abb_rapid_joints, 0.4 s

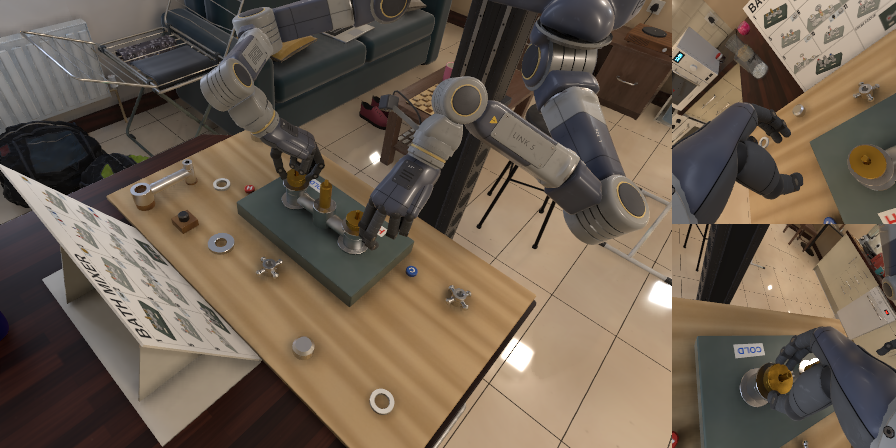R joints 24 77 -76 64 110 -102 -97, 468 -85 132, 0 2 -100, -77 64 1, 34, tips 15 22 124, 24 71 125, 6 72 125, -10 43 56, -22 42 51. L joints 45 71 -70 111 44 -94 54, 504 166 187, 2 0 -100, -100 -4 -2, 50, tips 15 -14 125, 24 -79 126, 7 -79 126, -10 -40 66, -22 -40 59. Torso joints 650. Base. Camera 938 414 713, -53 -43 -73, -68 72 7
T_ROB_R: MoveAbsJ [24.3,77.2,-76.4,64.3,110.4,-102.0,-96.7], vmax, fine, tool0;
T_ROB_R: g_MoveTo 34.2;
T_ROB_R: Set_thumb [14.9,22.2,124.0];
T_ROB_R: Set_index [23.9,71.1,125.1];
T_ROB_R: Set_middle [5.7,71.7,125.3];
T_ROB_R: Set_ring [-10.0,43.2,55.8];
T_ROB_R: Set_little [-21.7,41.6,51.3];
T_ROB_L: MoveAbsJ [44.6,70.5,-70.4,111.3,43.8,-94.2,54.3], vmax, fine, tool0;
T_ROB_L: g_MoveTo 49.8;
T_ROB_L: Set_thumb [14.9,-14.1,124.6];
T_ROB_L: Set_index [23.8,-78.9,125.6];
T_ROB_L: Set_middle [6.6,-78.9,125.7];
T_ROB_L: Set_ring [-9.9,-40.2,66.0];
T_ROB_L: Set_little [-21.6,-39.5,59.0];
Set_torso [649.7];
Set_base [0.0,0.0,0.0];

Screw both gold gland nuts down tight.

T_ROB_R: MoveAbsJ [24.3,77.2,-76.4,64.3,110.3,-101.9,-96.8], vmax, fine, tool0;
T_ROB_R: g_MoveTo 19.8;
T_ROB_R: Set_thumb [16.1,38.8,120.0];
T_ROB_R: Set_index [22.7,62.4,123.2];
T_ROB_R: Set_middle [5.6,63.2,122.4];
T_ROB_R: Set_ring [-10.3,42.6,55.9];
T_ROB_R: Set_little [-21.2,41.2,51.7];
T_ROB_L: MoveAbsJ [23.5,76.4,-76.3,109.9,40.8,-113.7,92.0], vmax, fine, tool0;
T_ROB_L: g_MoveTo 50.0;
T_ROB_L: Set_thumb [15.0,-13.8,124.6];
T_ROB_L: Set_middle [6.5,-78.9,125.7];
T_ROB_L: Set_ring [-9.9,-40.3,66.1];
T_ROB_L: Set_little [-21.5,-39.5,59.1];
